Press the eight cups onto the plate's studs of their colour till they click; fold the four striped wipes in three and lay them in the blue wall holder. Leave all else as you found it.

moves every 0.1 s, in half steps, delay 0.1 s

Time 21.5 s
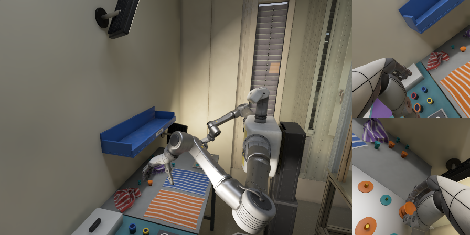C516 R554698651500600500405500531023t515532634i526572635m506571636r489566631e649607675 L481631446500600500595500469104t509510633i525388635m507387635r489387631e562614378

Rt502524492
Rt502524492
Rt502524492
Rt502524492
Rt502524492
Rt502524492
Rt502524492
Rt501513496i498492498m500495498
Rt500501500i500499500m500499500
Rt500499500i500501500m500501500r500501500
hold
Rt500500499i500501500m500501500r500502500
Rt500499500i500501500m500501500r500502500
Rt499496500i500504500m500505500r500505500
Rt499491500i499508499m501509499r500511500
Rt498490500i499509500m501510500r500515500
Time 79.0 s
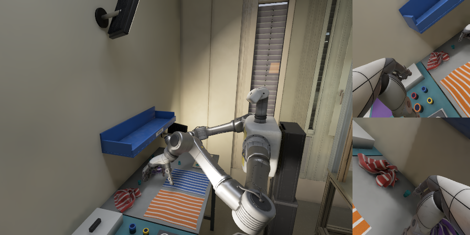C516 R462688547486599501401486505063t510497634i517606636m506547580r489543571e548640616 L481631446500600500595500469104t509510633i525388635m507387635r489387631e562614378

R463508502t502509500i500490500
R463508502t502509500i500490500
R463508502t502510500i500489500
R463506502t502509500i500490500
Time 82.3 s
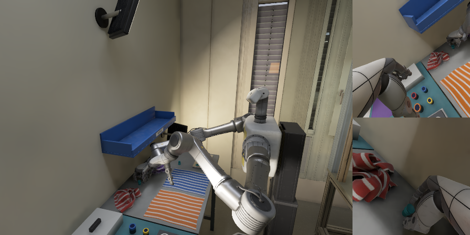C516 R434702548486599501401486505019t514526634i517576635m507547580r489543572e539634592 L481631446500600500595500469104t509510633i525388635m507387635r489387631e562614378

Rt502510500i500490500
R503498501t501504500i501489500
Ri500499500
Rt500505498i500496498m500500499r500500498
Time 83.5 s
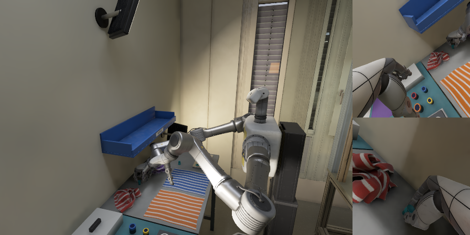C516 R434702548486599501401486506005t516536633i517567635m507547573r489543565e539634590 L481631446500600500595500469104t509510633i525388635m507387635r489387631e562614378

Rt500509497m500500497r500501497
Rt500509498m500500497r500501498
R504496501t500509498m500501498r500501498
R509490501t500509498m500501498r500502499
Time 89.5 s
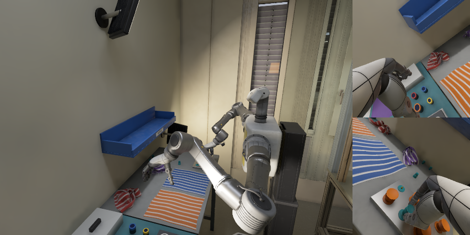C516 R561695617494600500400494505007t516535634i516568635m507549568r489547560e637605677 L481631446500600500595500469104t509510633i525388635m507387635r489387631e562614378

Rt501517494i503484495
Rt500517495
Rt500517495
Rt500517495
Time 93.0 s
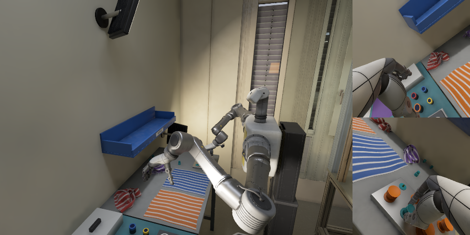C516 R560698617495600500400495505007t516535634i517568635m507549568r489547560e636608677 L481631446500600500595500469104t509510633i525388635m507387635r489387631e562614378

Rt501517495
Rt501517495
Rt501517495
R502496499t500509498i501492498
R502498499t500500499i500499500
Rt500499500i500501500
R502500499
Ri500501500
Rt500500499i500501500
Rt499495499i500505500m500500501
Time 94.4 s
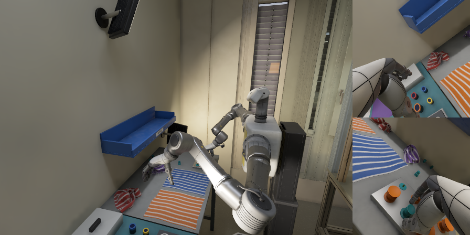C516 R560698617495600501400494505023t514523634i516578635m507547575r489544566e636608677 L481631446500600500595500469104t509510633i525388635m507387635r489387631e562614378

R502492499r500500504
R502482499m500500502
R501468502
R497456503500502500500
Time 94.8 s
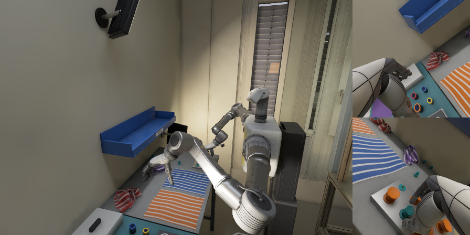C516 R560696617494600500400494505024t514523634i516579635m507547579r489544571e636607677 L481631446500600500595500469104t509510633i525388635m507387635r489387631e562614378

R482456508498506501500m499500501
R458466518496510501500
R437478527494514502500m500500501
R425490534494518502500
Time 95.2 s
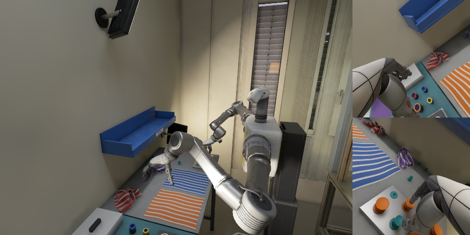C516 R554688619494600499401494510024t514523634i517579636m506547580r489544571e636602677 L481631446500600500595500469104t509510633i525388635m507387635r489387631e562614378

R419496536494518502500
R417498536495518504500
R417496536493520504500
R419500534494522506500
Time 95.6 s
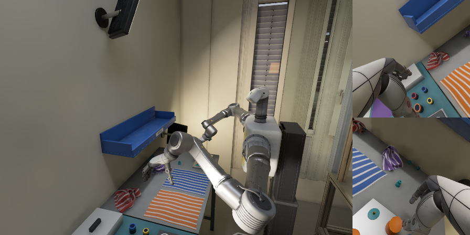C516 R537687627493600496403494523024t514523634i517579636m507547580r489544571e628606677 L481631446500600500595500469104t509510633i525388635m507387635r489387631e562614378

R420504533492524507500
R424508530492526509500e451534493
R425512529491528511500e453538491
R425514529491530511500e452540489
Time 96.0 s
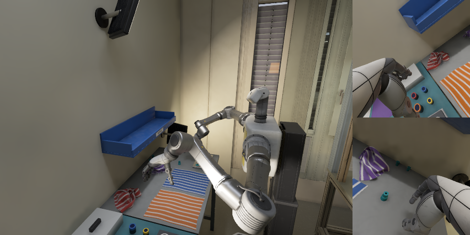C516 R519689633487599491409492540024t514523634i517579636m507547580r489544571e619612676 L481631446500600500595500469104t509510633i525388635m507387635r489387631e562614378

R427514529491530511500
R427512529491530511500
R429514528491530511500
R429514526492530513500
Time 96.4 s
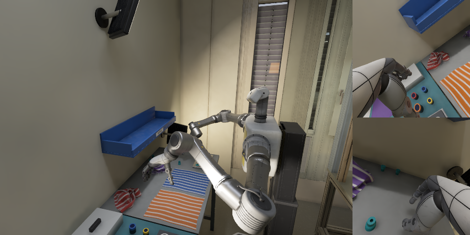C516 R503692639479597487420490559024t514523634i517579636m507547580r489544571e609620673 L481631446500600500595500469104t509510633i525388635m507387635r489387631e562614378

R429514526492530513500
R429516526491530511500
R427514529491530511500
R427514529491530511500
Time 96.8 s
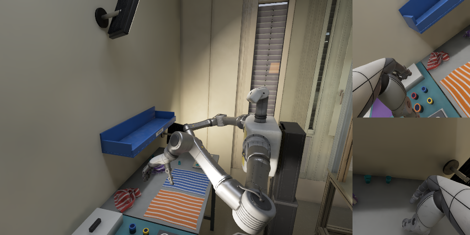C516 R488695644469594486435490575024t514523634i517579636m507547580r489544571e599628669 L481631446500600500595500469104t509510633i525388635m507387635r489387631e562614378

R429514526491530511500
R429514526491530511500
R430514524493528511500
R434514516495522510500
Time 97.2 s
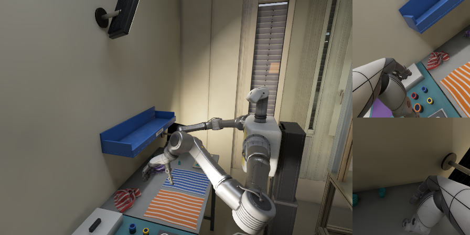C516 R472698650460590486453492588024t514523634i517579636m507547580r489544571e588635662 L481631446500600500595500469104t509510633i525388635m507387635r489387631e562614378

R442512505496516508500
R450508496497510505500
R459506491499506504500
R466506488
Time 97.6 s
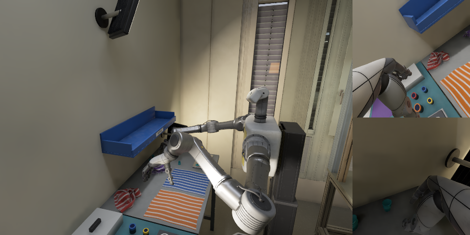C516 R459701650455588487462494592024t514523634i517579636m507547580r489544571e577639653 L481631446500600500595500469104t509510633i525388635m507387635r489387631e562614378

R475504487
R482504491
R490500495
hold
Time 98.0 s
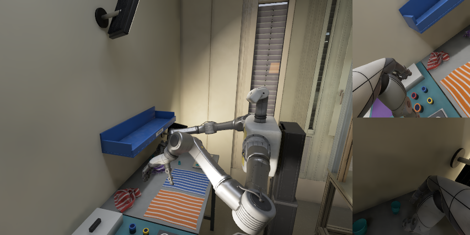C516 R454702648454588488463493592024t514523634i517579636m507547580r489544571e571640648 L481631446500600500595500469104t509510633i525388635m507387635r489387631e562614378

hold
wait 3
R503498503
hold
hold
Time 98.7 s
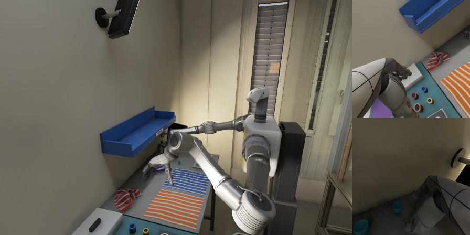C516 R453702648454588488463493592024t514523634i517579636m507547580r489544571e571640648 L481631446500600500595500469104t509510633i525388635m507387635r489387631e562614378

hold
R497500499i500499500
R493500498t500505499i500494499m500500499r500500499
R488500496t500501500i500499500m500501500r500500501
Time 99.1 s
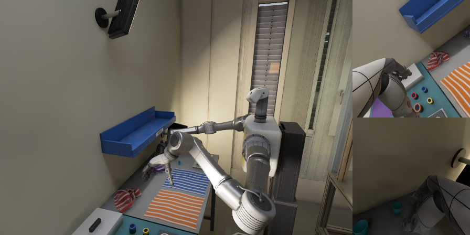C516 R453702648454588488463493592023t514523634i517578635m507547580r489544571e570640648 L481631446500600500595500469104t509510633i525388635m507387635r489387631e562614378

R487500494t500503500i500497500r500500501
R485502492t500499501i500502501
R484500491i500501500
R485500494
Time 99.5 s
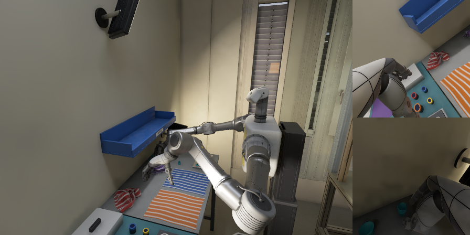C516 R449702646454588488463493592021t514525634i517576636m507547580r489544572e567640645 L481631446500600500595500469104t509510633i525388635m507387635r489387631e562614378

R488500496
R492500496
R495498497
hold
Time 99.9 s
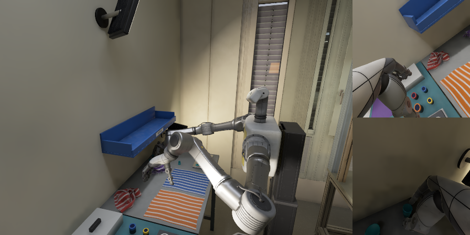C516 R447703645454588488463493592022t514524634i517577635m507548580r489544572e564639642 L481631446500600500595500469104t509510633i525388635m507387635r489387631e562614378

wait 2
Rt501504500i500497500
R502498499t501508500i499493500
Rt502510500i500491500
Rt502511500i501489500
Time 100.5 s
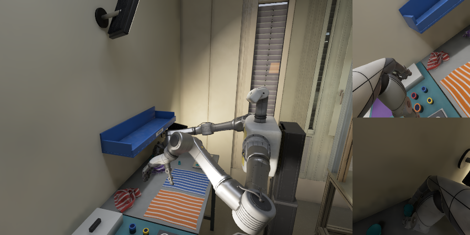C516 R446703645454588488463493592016t515528634i516574636m507548580r489544572e564639641 L481631446500600500595500469104t509510633i525388635m507387635r489387631e562614378

R503498501t500502500i500498500
Rt500504498i500495498m500499499r500500498
Rt500508497i501491497m500500496r500500497
Rt501511497i502489497r500500497
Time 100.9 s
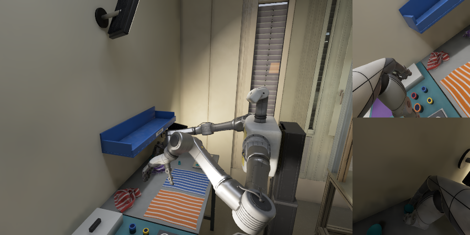C516 R446703645454588488463493592008t516533635i516568636m507547580r489544571e564639641 L481631446500600500595500469104t509510633i525388635m507387635r489387631e562614378

Rt501510497i502491497m500500496r500500497
Rt501511497i502490497m500500497r500500497
Rt501511497i501490497m500500497r500500497
Rt501510497m500500497r500500497
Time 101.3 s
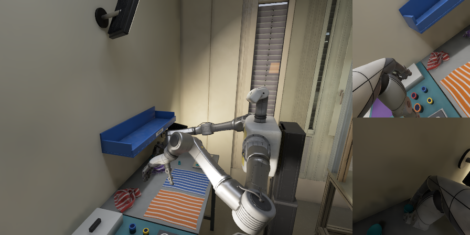C516 R446703645454588488463493592006t516535634i517566635m507548575r489544567e564639641 L481631446500600500595500469104t509510633i525388635m507387635r489387631e562614378

Rt501510497m500500497r500501497
hold
Rt500510497m500500497r500501497
Rt500509497m500500497
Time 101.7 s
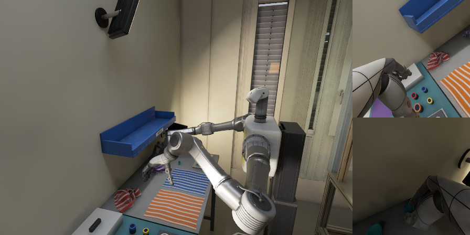C516 R446703645454588488463493592005t516536634i517566635m507548572r489545563e564639641 L481631446500600500595500469104t509510633i525388635m507387635r489387631e562614378

Rt500509498m500500497r500501498
Rt500509498m500501498
Rt500509498r500501499e499516492
Rt500510497e502526489
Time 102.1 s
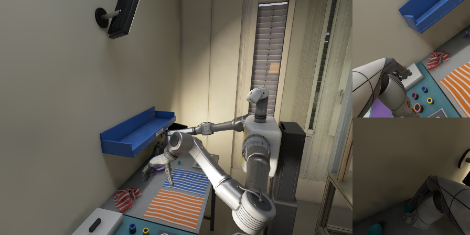C516 R446703645454588488463493592005t516535634i517565635m507548568r489546561e564639641 L481631446500600500595500469104t509510633i525388635m507387635r489387631e562614378

R506496500t500510497
R511486502t500510497e509514501
R528484503t500509497e525514517
R552486504t500509497e541512535
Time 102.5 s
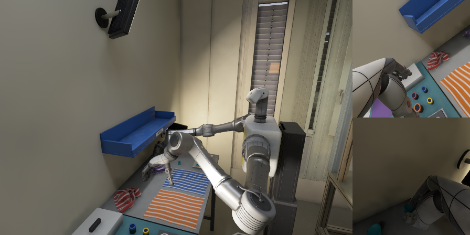C516 R447701645454588488463493592005t516536634i517566635m507549568r489546560e566643641 L481631446500600500595500469104t509510633i525388635m507387635r489387631e562614378

R569488504t500509497e553508545
R580488505t500509497e561506549
R583490502t500509498e564504546
R585492501t500509498e565502543
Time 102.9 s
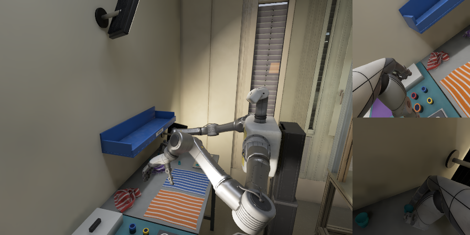C516 R461699646454588489463492593005t516536633i517565635m507549568r489546560e577645650 L481631446500600500595500469104t509510633i525388635m507387635r489387631e562614378

R585492503499496498500t500510498e567496543
R588490504499492498500t500510497e574490545
R589486506497484499500t500510497e581482547
R593484507497478499500t500510497
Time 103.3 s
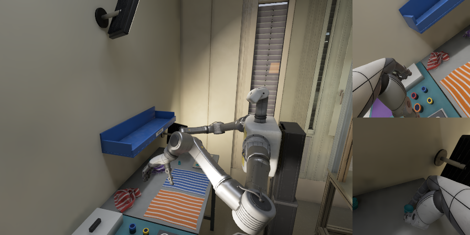C516 R479697646454588487460492591005t516536634i517566635m507549568r489546560e592645660 L481631446501600500595500469104t509510633i525388635m507387635r489387631e562614378

R594482509497474499500t500509497
R596482508497474499500t500509497
R595482506497474499500t500509497
R593482507497474499500t500509497
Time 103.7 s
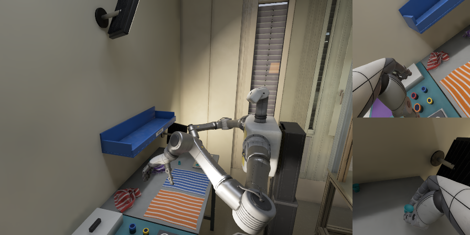C516 R498693647457588479445493583005t516536634i517565635m507549568r489546560e611637670 L481631446500600500595500469104t509510633i525388635m507387635r489387631e562614378

R593480507497474499500t500509497
R593480507497474499500t500509497
R595482506497474499500t500509497
R595482506497474499500t500509498
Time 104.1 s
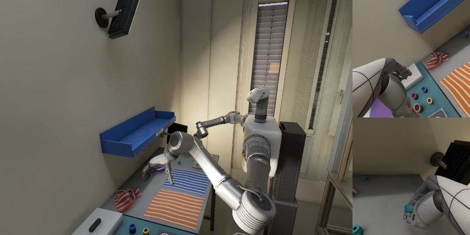C516 R517690649462588472431493572005t516536633i517565635m507549568r489546560e629625675 L481631446500600500595500469104t509510633i525388635m507387635r489387631e562614378

R594486504497476499500t500509498
R595490500497480499500t500510498
R595494495497482499500t500510497
R595496493497486499500t500510497
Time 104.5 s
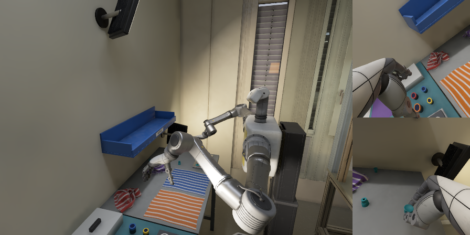C516 R536687649468588466420494560005t516536634i517565635m507549568r489546560e645608676 L481631446500600500595500469104t509510633i525388635m507387635r489387631e562614378

R597500493497488499500t500510497
R597500493497488499500t500509497
R592500492499486498500t500509497
R586502492500488500500t500509497
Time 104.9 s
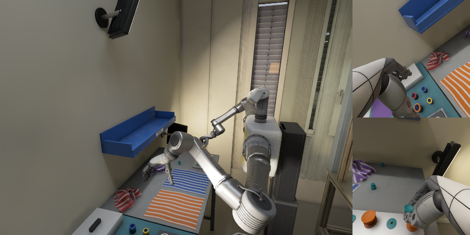C516 R555687648471588463415495553005t516536634i517565635m507549568r489546560e655592673 L481631446500600500595500469104t509510633i525388635m507387635r489387631e562614378

R571502493500490500500t500510497
R546504493t500510497
R524506496t500509497
R516506499500498500500t500509497e511506496
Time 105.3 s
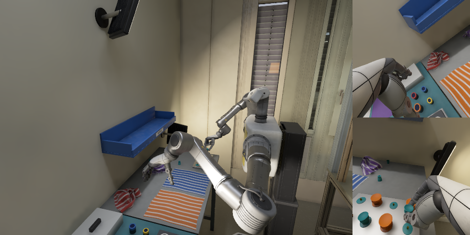C516 R566688646473588461412495548005t516536634i517565635m507549568r489546560e658581669 L481631446500600500595500469104t509510633i525388635m507387635r489387631e561614378

R515506499t500509497e514510497
R518506498t500509498e516510497
R519506500t500509498e514508497
R513508502500500500500t500510498e513512500
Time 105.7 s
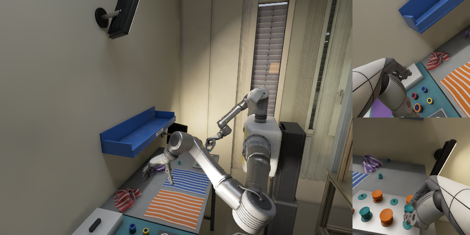C516 R569690646474588461412495547005t516536634i517565635m507549568r489546560e660583669 L481631446500600500595500469104t509510633i525388635m507387635r489387631e561614378

R506516500t500510497i501492498
R502518499t500510497
R502516499t500509497
R504510499t500509497i502490497
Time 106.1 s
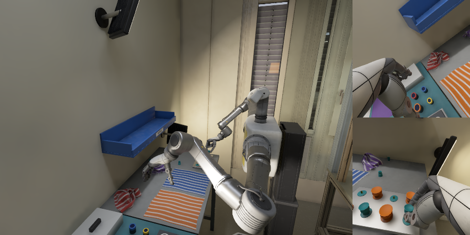C516 R570693646474588461412495547005t516536634i517566635m507549568r489546560e662587669 L481631446500600500595500469104t509510633i525388635m507387635r489387631e561614378

Rt500509497
Rt500509497
Rt500509497
Rt500509497i501491497
Rt500509497
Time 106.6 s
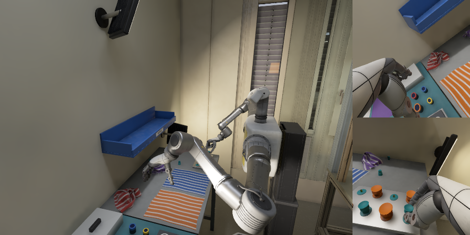C516 R570694646474588461412495547005t516536634i517566635m507549568r489546560e663589670 L481631446500600500595500469104t509510633i525388635m507387635r489387631e561614378

Rt500509497
Rt500509497
Rt500509498
R504498499t500509498
Rt500510498
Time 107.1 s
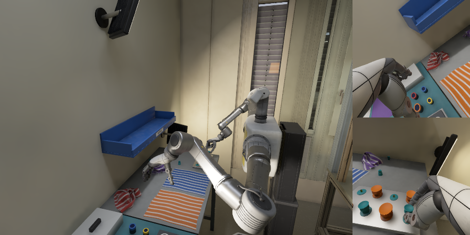C516 R570694646474588461412495547005t516536633i517565635m507549568r489546560e663589670 L481631446500600500595500469104t509510633i525388635m507387635r489387631e561614378

R503498497t500510497
Rt500510497
Rt500510497
Rt500511497i501489497
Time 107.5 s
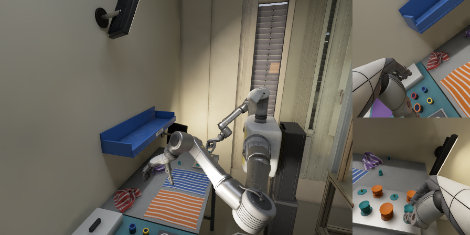C516 R570694646474588461412495547005t516536634i517566635m507549568r489546560e663589670 L481631446500600500595500469104t509510633i525388635m507387635r489387631e561614378

R503500501t501514495i502486495
R504502501t501515495
R504504501t501516495i503485495
R504504501t501516495
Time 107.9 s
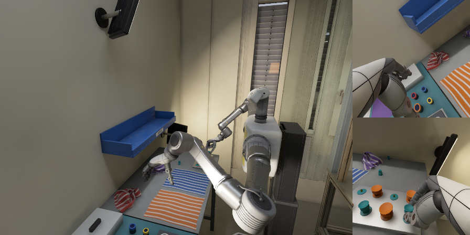C516 R570694646474588461412495547004t516536634i517565635m507549568r489546560e663589670 L481631446500600500595500469104t509510633i525388635m507387635r489387631e561614378

R503500501t501515495
Rt501515495
Rt501515495
Rt501515495
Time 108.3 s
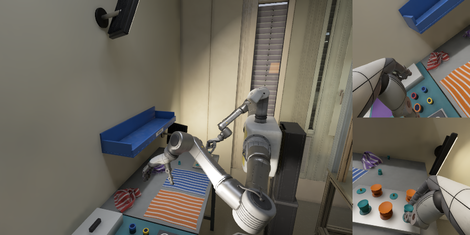C516 R570695646474588461412495547004t516537634i518565635m507549568r489546560e663590670 L481631446500600500595500469104t509510633i525388635m507387635r489387631e561614378

Rt501515495
R504504499t501515495
R504508499t501515495
R504510499t501515495
R502508499t501515495
R504510499t501515495
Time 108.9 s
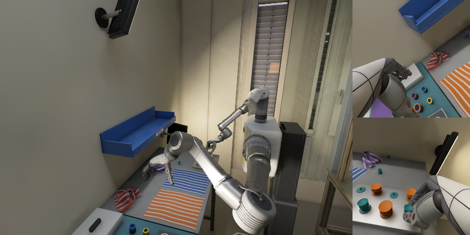C516 R570696646474588461412495547004t516537634i518565635m507549568r489546560e663592670 L481631446500600500595500469104t509510633i525388635m507387635r489387631e561614378

R504510499t501515495
Rt501515495
Rt501515495
R504502499t501515495
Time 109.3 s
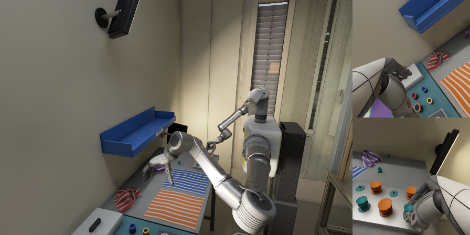C516 R570698647474588461412495547004t516537634i518566635m507549568r489546560e664594671 L481631446500600500595500469104t509510633i525388635m507387635r489387631e561614378

R504504499t502515495
R504504499t502515495
R504506499
hold
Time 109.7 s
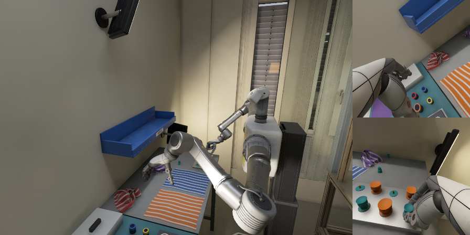C516 R570698647474588461412495547006t516536634i518567635m507549568r489546560e664594671 L481631446500600500595500469104t509510633i525388635m507387635r489387631e561614378

R504506499
R503506497
hold
hold
R503502497
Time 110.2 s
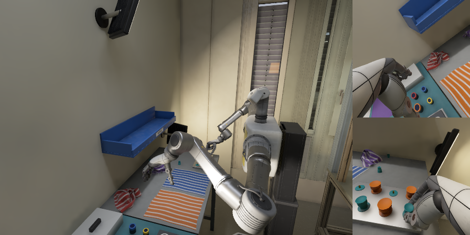C516 R570699647474588461412495547006t516536634i518568636m507549568r489546560e664595671 L481631446500600500595500469104t509510633i525388635m507387635r489387631e561614378

R503498497
R503494497
R503492497
R503490497
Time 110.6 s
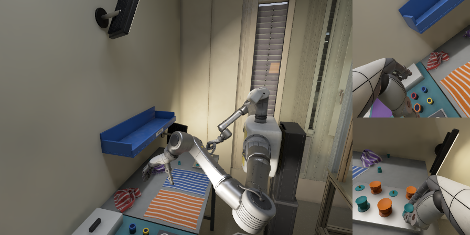C516 R570698647474588461412495547007t516536634i518568636m507549568r489546560e664594671 L481631446500600500595500469104t509510633i525388635m507387635r489387631e561614378

hold
hold
R501496497
R502496499
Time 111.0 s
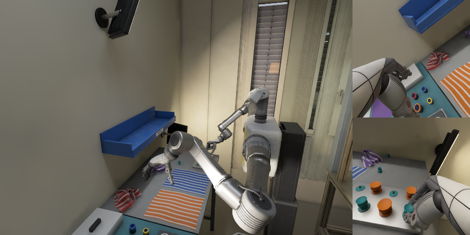C516 R570698646474588461412495547007t516535634i518568636m507549568r489546560e664593670 L481630446500600500595500469104t509510633i525388635m507387635r489387631e561614378

hold
hold
R501496497t502513497i501486496
R501498497t501504499i500495499
Rt500500499i500501500
